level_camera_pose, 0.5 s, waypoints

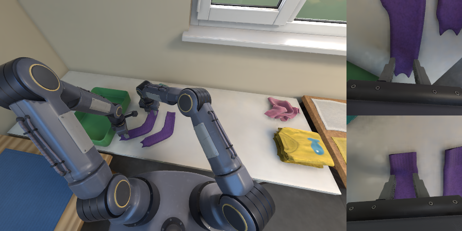R -137 694 504, 2 100 7, 98 0 -22, 35. L -272 694 357, 1 100 0, 34 -1 -94, 37. Base. Head 3 55. Camera 727, 0 82 57, 100 0 0
R466674376502600507598500478035 L432673339501600500534499406037 B500500500 E500500

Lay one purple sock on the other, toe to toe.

R466678376502600507598500478035 L432678339501600500534499406037
